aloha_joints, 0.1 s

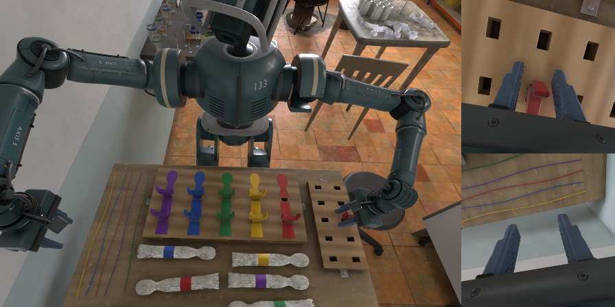R joints -42 137 30 72 -51 82 -82, 515 -405 221, -1 0 -100, 100 1 -1, 46. L joints 73 82 -85 105 -77 72 -70, 390 360 29, 0 -34 -94, -100 0 0, 34. Torso joints 402. Base. Camera 650 -20 771, -56 0 -83, -3 100 2
[1.270, 1.423, -1.475, 1.840, -1.340, 1.258, -1.225, 0.31, -0.732, 2.391, 0.523, 1.265, -0.896, 1.433, -1.431, 0.42, 0.402, 0.000, 0.000, 0.000]

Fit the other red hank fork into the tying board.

[1.260, 1.447, -1.467, 1.785, -1.318, 1.278, -1.305, 0.31, -0.732, 2.391, 0.523, 1.265, -0.896, 1.433, -1.431, 0.42, 0.402, 0.000, 0.000, 0.000]
